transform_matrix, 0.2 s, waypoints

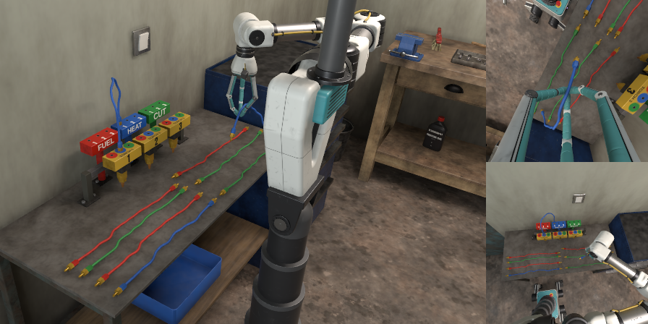R 375 -415 217, 0 0 -100, 100 -1 0, 0, tips 0 -3 201, 3 4 201, -5 3 201. Base. Camera -289 876 929, 38 -76 -53, -87 -49 8
matrix: 0.009 1.000 -0.003 0.375 1.000 -0.009 -0.004 -0.415 -0.004 -0.003 -1.000 0.217; gripper: 0.000; thumb: 0.000 -0.003 0.201; index: 0.003 0.004 0.201; middle: -0.005 0.003 0.201
base: 0.000 0.000 0.000

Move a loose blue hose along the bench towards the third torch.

matrix: 0.008 1.000 -0.001 0.375 1.000 -0.008 -0.001 -0.395 -0.001 -0.001 -1.000 0.178; gripper: 0.017; thumb: 0.000 0.012 0.195; index: -0.015 -0.009 0.193; middle: 0.012 -0.007 0.193
